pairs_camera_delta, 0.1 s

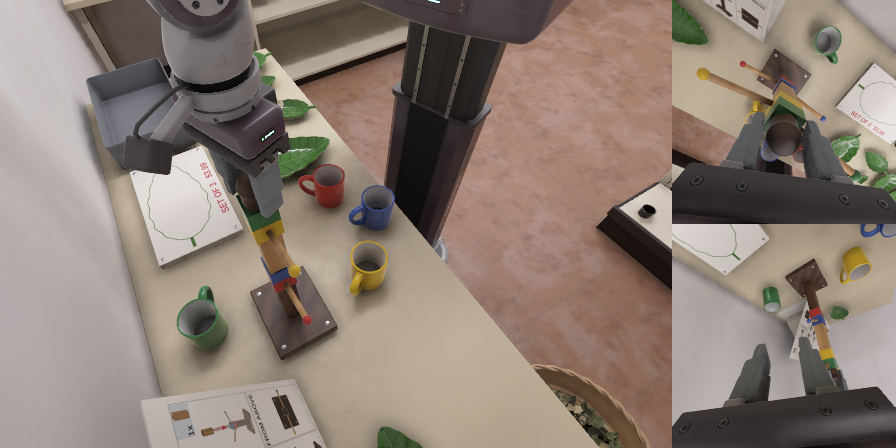R -221 -276 591, 7 98 19, 100 -7 1, 35. L -94 -37 414, 2 57 82, -79 -50 37, 45. Base. Camera 694, -2 -56 -82

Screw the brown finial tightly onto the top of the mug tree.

R: position x=+0 y=-1 z=+0 | L: position x=+1 y=-2 z=-1 rotation rx=+0.0 ry=+0.0 rz=-0.1 grip=+2 | base forward=+0 left=+0 turn_left=+0.0
